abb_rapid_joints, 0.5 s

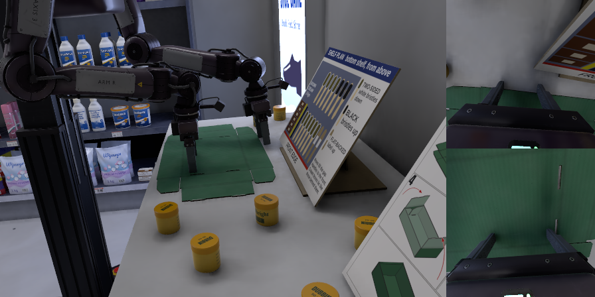R joints -19 12 -34 103 5 -81 30, 278 -75 15, 0 0 -100, 3 -100 0, 110. L joints 10 -4 -22 71 2 -75 25, 491 60 15, 10 -3 -99, 9 -100 4, 70. Torso joints 866. Base. Camera 354 -1036 389, 1 94 -34, 100 -4 -8
T_ROB_R: MoveAbsJ [-18.7,12.5,-34.4,103.2,4.5,-80.9,30.4], vmax, fine, tool0;
T_ROB_R: g_MoveTo 109.6;
T_ROB_L: MoveAbsJ [9.9,-4.0,-21.6,70.9,1.8,-75.4,25.4], vmax, fine, tool0;
T_ROB_L: g_MoveTo 70.4;
Set_torso [865.6];
Set_base [0.0,0.0,0.0];

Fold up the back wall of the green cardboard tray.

T_ROB_R: MoveAbsJ [-17.0,13.5,-36.6,100.9,5.8,-80.1,31.8], vmax, fine, tool0;
T_ROB_R: g_MoveTo 110.0;
T_ROB_L: MoveAbsJ [12.7,-2.3,-28.7,69.1,3.5,-80.4,26.1], vmax, fine, tool0;
T_ROB_L: g_MoveTo 70.0;
Set_torso [864.4];
